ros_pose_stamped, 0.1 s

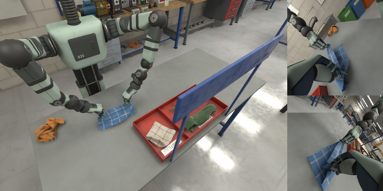R 348 -85 77, -1 0 -100, 14 99 -1, 0, tips 14 43 104, 18 54 105, 4 44 105, -10 44 102. L 353 109 75, 0 0 -100, -4 100 0, 0, tips 13 -36 104, 16 -49 105, 4 -46 106, -10 -41 103. Base. Camera 922 -155 770, -58 39 -72, 57 82 -1
right_pose: {position: {x: 0.3480, y: -0.0850, z: 0.0775}, orientation: {x: -0.071, y: -0.997, z: 0.003, w: 0.002}}
right_gripper: {position: 0.0000}
right_thumb: {thumb_x: 0.0143, thumb_y: 0.0432, thumb_z: 0.1036}
right_index: {index_x: 0.0175, index_y: 0.0538, index_z: 0.1048}
right_middle: {middle_x: 0.0039, middle_y: 0.0443, middle_z: 0.1046}
right_ring: {ring_x: -0.0102, ring_y: 0.0443, ring_z: 0.1022}
left_pose: {position: {x: 0.3531, y: 0.1087, z: 0.0751}, orientation: {x: 0.020, y: -1.000, z: 0.002, w: 0.001}}
left_gripper: {position: 0.0000}
left_thumb: {thumb_x: 0.0128, thumb_y: -0.0361, thumb_z: 0.1043}
left_index: {index_x: 0.0158, index_y: -0.0494, index_z: 0.1048}
left_middle: {middle_x: 0.0040, middle_y: -0.0460, middle_z: 0.1059}
left_ring: {ring_x: -0.0103, ring_y: -0.0409, ring_z: 0.1025}
base: {forward: 0.0000, left: 0.0000, turn_left: 0.000}

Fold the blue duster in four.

right_pose: {position: {x: 0.3396, y: -0.0754, z: 0.0730}, orientation: {x: -0.084, y: -0.996, z: 0.000, w: 0.000}}
right_thumb: {thumb_x: 0.0165, thumb_y: 0.0676, thumb_z: 0.0905}
right_index: {index_x: 0.0173, index_y: 0.0399, index_z: 0.1001}
right_middle: {middle_x: 0.0039, middle_y: 0.0374, middle_z: 0.1015}
right_ring: {ring_x: -0.0103, ring_y: 0.0447, ring_z: 0.1022}
left_pose: {position: {x: 0.3511, y: 0.1180, z: 0.0696}, orientation: {x: 0.002, y: -1.000, z: 0.003, w: 0.002}}
left_thumb: {thumb_x: 0.0163, thumb_y: -0.0636, thumb_z: 0.0896}
left_index: {index_x: 0.0164, index_y: -0.0344, index_z: 0.0985}
left_middle: {middle_x: 0.0040, middle_y: -0.0354, middle_z: 0.1009}
left_ring: {ring_x: -0.0105, ring_y: -0.0416, ring_z: 0.1025}
base: {forward: -0.0001, left: 0.0001, turn_left: 0.000}
